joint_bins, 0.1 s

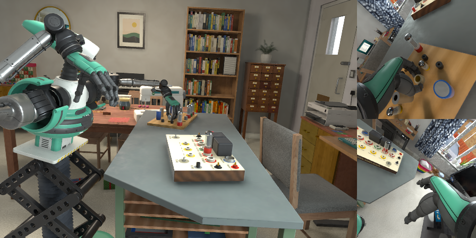R joints 131 91 -65 127 -79 104 -142, 341 -328 290, 1 0 -100, 100 0 1, 96, tips 15 -12 123, 21 106 124, 4 106 125, -13 107 122, -28 104 102. L joints 82 100 -76 80 127 -68 -63, 412 581 34, -1 -1 -100, -81 58 0, 25, tips 15 -25 124, 24 -66 126, 6 -65 125, -10 -40 66, -22 -40 59. Torso joints 197. Base. Camera 684 -1038 433, -13 96 -24, 99 15 5

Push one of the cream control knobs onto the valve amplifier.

128 128 128 128 128 128 128 255 128 128 128 128 128 128 128 128 128 128 128 128 128 128 128 128 128 128 128 128 128 128 19 129 121 125 128 132 126 127 132 126 128 128 128 128 128 127 128 128 128 128
